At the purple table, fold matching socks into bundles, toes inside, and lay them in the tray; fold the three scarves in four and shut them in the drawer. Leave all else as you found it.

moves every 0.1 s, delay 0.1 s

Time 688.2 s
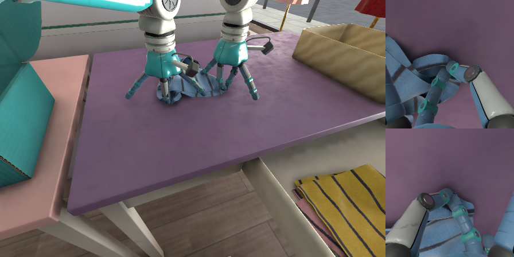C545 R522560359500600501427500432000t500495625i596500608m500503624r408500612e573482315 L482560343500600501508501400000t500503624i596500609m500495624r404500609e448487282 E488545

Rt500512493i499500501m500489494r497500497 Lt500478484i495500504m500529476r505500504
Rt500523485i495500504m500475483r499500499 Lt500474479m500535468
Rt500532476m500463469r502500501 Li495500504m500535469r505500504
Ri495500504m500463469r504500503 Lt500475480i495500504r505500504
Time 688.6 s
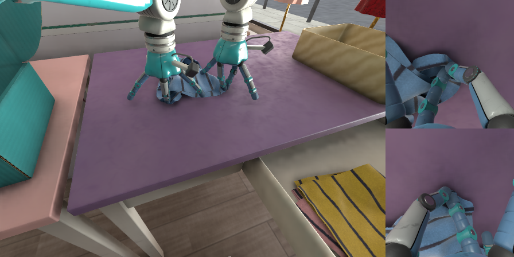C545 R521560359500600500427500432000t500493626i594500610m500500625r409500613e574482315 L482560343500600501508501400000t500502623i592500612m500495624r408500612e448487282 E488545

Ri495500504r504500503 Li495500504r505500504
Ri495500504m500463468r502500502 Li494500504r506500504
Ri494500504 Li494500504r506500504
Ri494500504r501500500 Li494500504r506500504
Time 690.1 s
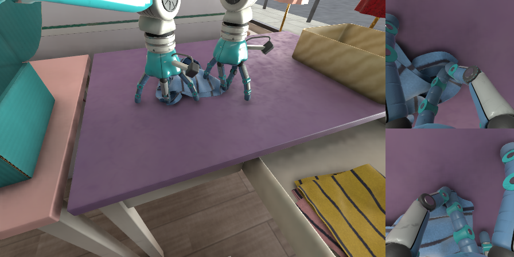C545 R521560359499600500427500432000t500493626i575500622m500500625r424500622e574482315 L482560343500600501508501400000t500502623i575500622m500495624r425500622e448487282 E488545

hold
hold
Rr501500500
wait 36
R502502500 L500499498
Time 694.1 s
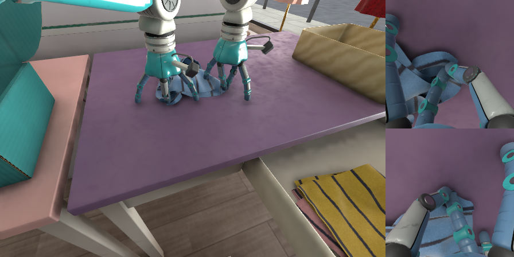C545 R521560359499600500427500432000t500493626i575500622m500500625r425500622e574482315 L482560343500600501508501400000t500502623i575500622m500495624r425500622e448487282 E488545

R502497500 L500494498
R502493499e502493501 L499490499
R501489499 L500487499
R500487499 L500487499
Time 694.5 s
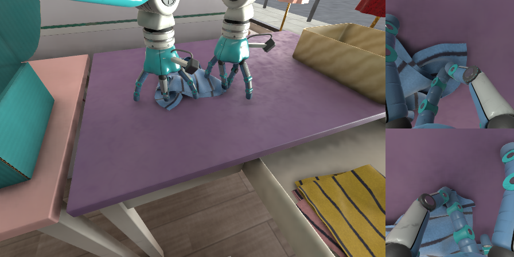C545 R522558359500600500427500432000t500494626i575500622m500500625r425500622e574481314 L482558342500600500508500400000t500501623i575500622m500495624r425500622e445487282 E488545

R500488499 L500488499
R500488500 L500488500t500491494i503500499m500517490r497500499
R500488499 L500489499i506500497r494500497
L500492499t500492494i508500496m500516490r492500496
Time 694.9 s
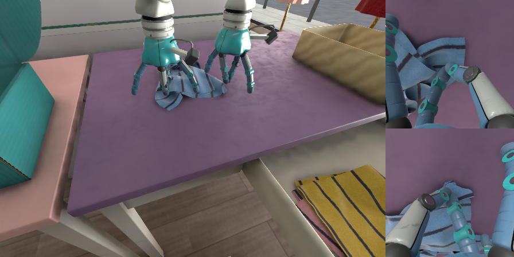C545 R522554359500600500427500432000t500494626i575500622m500500625r425500622e575478315 L482554342500600500508500400000t500502623i577500621m500494624r423500621e442485283 E488545

R500497499t500503497i509500496m500503498r491500496 Lt500493494i498500501m500514491r502500501
Rt500502497i514500493m500504498r486500492 Lt500495495i494500503m500511493r506500503
Ri515500491r484500491 Lt500496497i494500503m500508495r506500503
Rt500504497i511500492m500500497r488500492 Lt500497498i498500501m500505497r502500501
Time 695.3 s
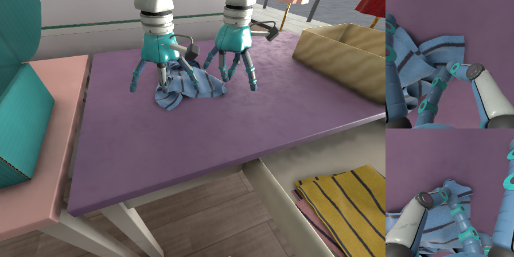C545 R522552359500600500427500432000t500493625i586500617m500504625r416500617e576478315 L482552342500600500508500400000t500504623i577500621m500496623r423500621e442484283 E488545

Rt500505497i506500495m500496496r494500496 Lt500497498i505500498r495500498
Rt500505497i502500498m500494496r500500499 Lt500497498i507500496m500504497r493500497
R501497499t500500499i502500498m500499498r501500501 L500498499t500502499i508500496m500499499r492500496
R501495499t500486501i505500496m500514501r498500498 L500497499t500516501i510500493m500485501r491500494
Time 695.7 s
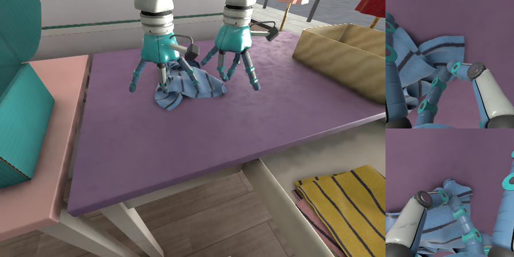C545 R522552359500600500427500432000t500495623i590500614m500505623r409500612e576478315 L482552342500600500508500400000t500505623i580500620m500495623r419500620e442484283 E488545

R500494499t500476501m500525500r496500496 L500496499t500524501i511500493m500473501r488500491
R500495499t500478500i507500494m500528501r497500497 L501496499t500523500i511500492m500472501r488500491
R500495499t500483499i503500497m500520500r498500498 L500496499t500517499i508500493m500481499r491500493
R500494499i502500498r498500498 L500495499t500508499m500491499
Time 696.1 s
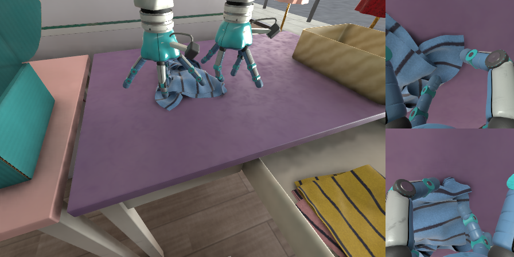C545 R522551359500600500427500432041t500473624i594500610m500527623r408500612e576477315 L482552342500600500508500400044t500528623i593500611m500471624r406500611e441484284 E488545

R500494499i503500497m500504500 L500495499i503500497
R501494500t500499500i502500498r496500496 L501496499m500499500
L500497499i503500497
R500497499t500501500i502500498m500499500 Li503500497
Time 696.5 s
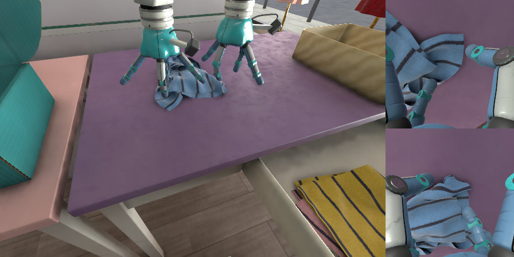C545 R522549359500600500427500432054t500466623i593500611m500533623r409500613e577476315 L482550342500600500508500400054t500534623i593500611m500466623r404500608e441483284 E488545

Ri502500498 Lt500499500m500501500
Ri502500498
hold
Ri504500496
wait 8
R508496500 L499503500500493500500t500496500m500504500
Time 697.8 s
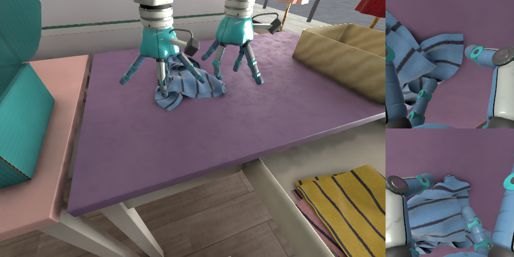C545 R522549359500600500427500432052t500467623i592500612m500533623r408500612e577476315 L482550342500600500508500400052t500533623i593500612m500467623r404500608e441483284 E488545

R516492501 L498507500500486500500t500495499i503500497m500508498r501500501
R519491501 L498509500501483500500t500498500m500503500r501500500
R518491501 L497509501501483500500t500496499m500507498
R518491502 L496509501500483500500t500490497i501500499m500515495r502500502
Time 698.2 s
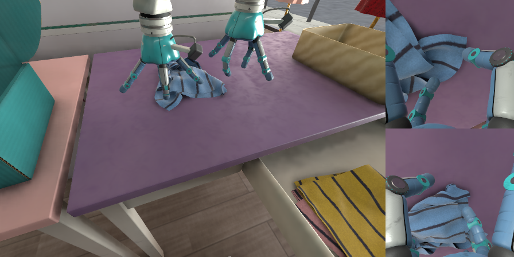C545 R528546359500600500427500432052t500467623i592500612m500532623r408500612e581474315 L481554343500600500529500404044t500529622i592500612m500472622r405500610e441485283 E488545

R517492502 L497507501500485500500t500499500i504500497m500502500r498500498
R511495500 L499504500500491500500t500503502m500494502
R503497499 Li503500497
Lt500503501i503500497r497500497
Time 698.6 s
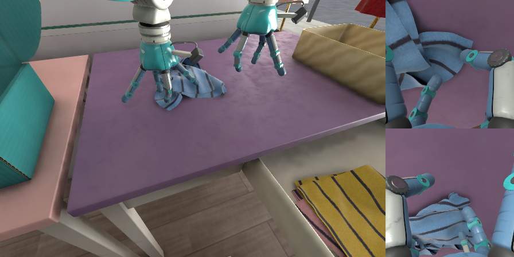C545 R534544360500600500427500432052t500467623i592500612m500532623r408500612e587472314 L480557343500600500545500411039t500527623i594500611m500475622r407500611e444486282 E488545

Li503500497
L500499499i503500497
L500503499
L500507499
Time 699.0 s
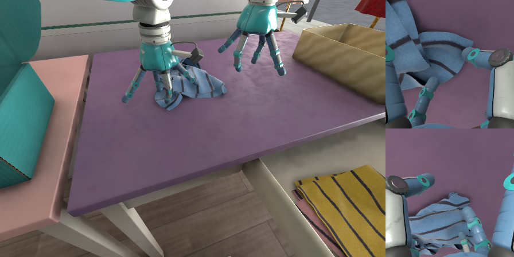C545 R534544360500600500427500432052t500467623i592500612m500532623r408500612e587472314 L480557343500600500545500411045t500529623i593500612m500471623r407500611e444486282 E488545

L501507499
L500504499
L500502499
L500502499
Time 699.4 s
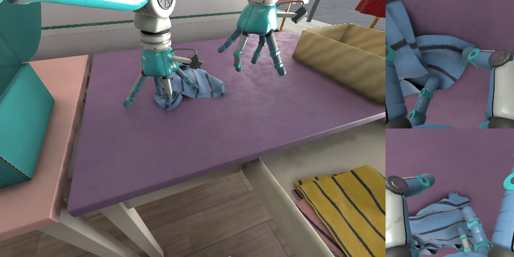C545 R534544360500600500427500432052t500467623i592500612m500532623r408500612e587472314 L479560343500600500545500411045t500529623i592500612m500471623r407500611e446487282 E488545

L501502499
L500502500
hold
L500502499
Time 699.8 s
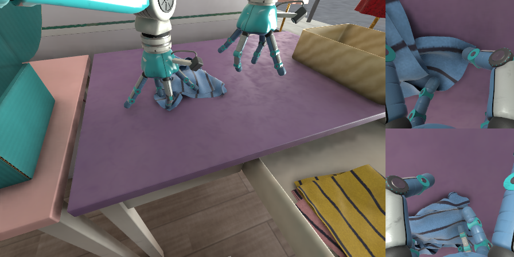C545 R534544360500600500427500432052t500467623i592500612m500532623r408500612e587472314 L480561344500600500545500411044t500529623i592500612m500471623r407500611e448488281 E488545

hold
Lm500499501
Lt500501501
hold
L500503499
hold
Lm500498501
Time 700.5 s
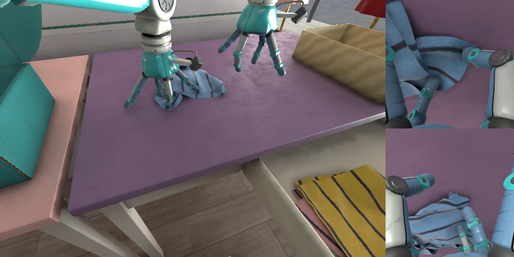C545 R534544360500600500427500432052t500467623i592500612m500532623r408500612e587472314 L480561344500600500545500411044t500529623i592500612m500472623r407500611e449487281 E488545

Lt500501501
hold
Lt500497501m500503501
Lt500488500m500511500
L500504499t500493500m500505500
Lt500489496i503500498m500516494r498500498
Lt500482490i501500500m500527485r501500501
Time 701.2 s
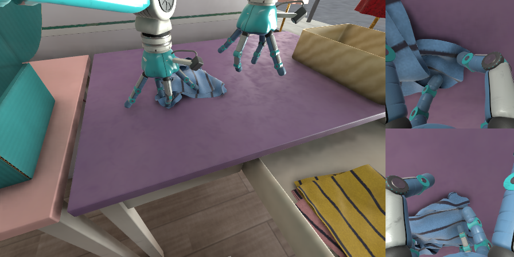C545 R534544360500600500427500432052t500467623i592500612m500532623r408500612e587472314 L480561344500600500545500411029t500520623i592500612m500478623r407500611e449487281 E488545

Lt500478487i497500502m500532479r503500503
Lt500484491i494500505m500523485r505500504
Lt500491496i494500504m500513493r505500504
Lt500493497i497500502m500511495
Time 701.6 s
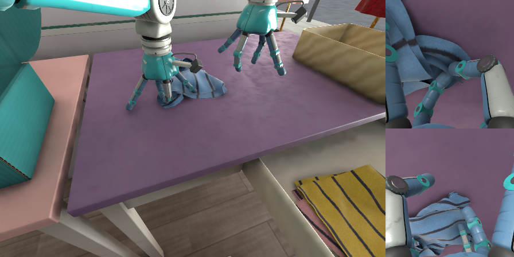C545 R534544360500600500427500432052t500467623i592500612m500532623r408500612e587472314 L480562343500600500545500411000t500508617i588500615m500496614r411500614e450488281 E488545

Lt500493497i498500501m500510496r503500502
Lt500494498i495500503m500507498r503500502
Lt500495500m500503501
Lt500497501i495500503m500500503r502500501
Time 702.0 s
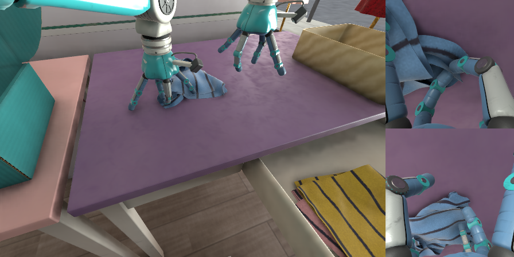C545 R534544360500600500427500432052t500467623i592500612m500532623r408500612e587472314 L480562344500600500545500411000t500509619i584500618m500497616r415500617e450488281 E488545

Lt500498501m500499503
Lt500499501i499500500m500499502r500500499
Lt500500501i502500499m500499501r499500499
Lt500502501i504500497m500499501
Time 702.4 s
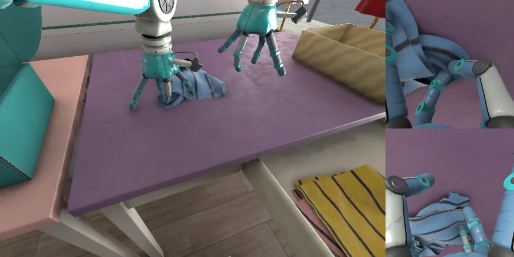C545 R534544360500600500427500432052t500467623i592500612m500532623r408500612e587472314 L480562344500600500545500411000t500507621i581500620m500494620r417500618e450487281 E488545

Lt500502502i506500496m500498502r496500498
Lt500503502i506500496r495500497
Li506500496m500497502r495500496
Li506500496r496500496
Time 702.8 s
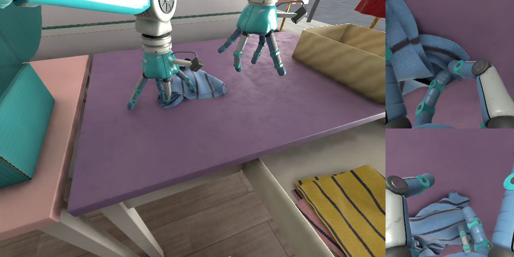C545 R534544360500600500427500432052t500467623i592500612m500532623r408500612e587472314 L480562344500600500545500411000t500507621i587500616m500493621r412500615e450487281 E488545

Lt500497500m500507496r496500497
Lt500491496m500509495
hold
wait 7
L499500499
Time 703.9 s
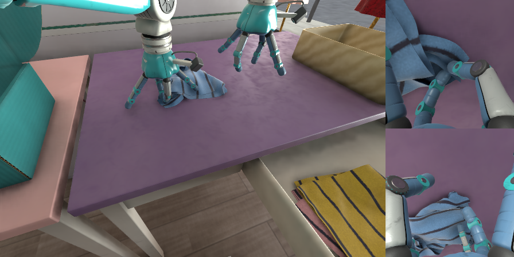C545 R534544360500600500427500432052t500467623i592500612m500532623r408500612e587472314 L480562344500600500545500411000t500506621i592500612m500493621r408500612e450487281 E488545

L499498499
L499495499
L500494498t500492496
L500493499
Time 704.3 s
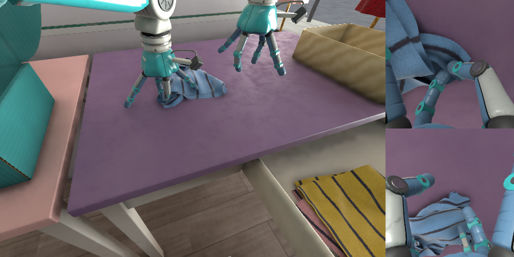C545 R534544360500600500427500432052t500467623i592500612m500532623r408500612e587472314 L480560343500600500545500411000t500506621i592500612m500493621r408500612e448487281 E488545

L500493499
L501491499
L500490499
L501488500
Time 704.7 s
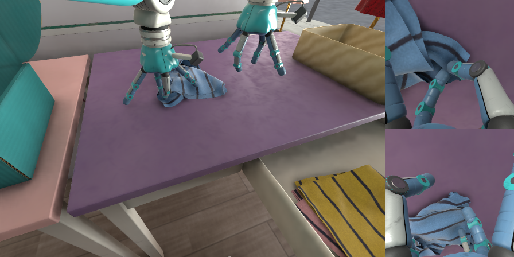C545 R534544360500600500427500432052t500467623i592500612m500532623r408500612e587472314 L480558343500600500545500411000t500505622i592500612m500493622r408500612e445487282 E488545

L502486500
L502486500
L501487499
L501491499
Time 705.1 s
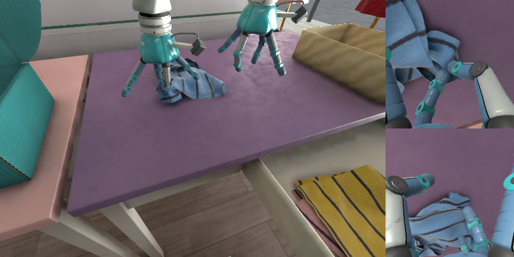C545 R534544360500600500427500432052t500467623i592500612m500532623r408500612e587472314 L480553344500600500545500411000t500505622i592500612m500493622r408500612e443485283 E488545

hold
hold
L500499499
R500498499 L500498499
R500494499e501499499 L500494499e499497500
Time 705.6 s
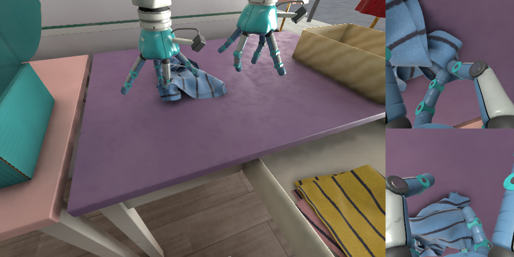C545 R534544360500600500427500432052t500467623i592500612m500532623r408500612e587472314 L480551344500600500545500411000t500505622i592500612m500493622r408500612e443484283 E488545

R500487499e502499498 L500487499e501494498
R500480499e501497497 L500480499e503490497
R500475499e501493497 L500476499e502487497
R500477499e501492497 L500477499e502487497
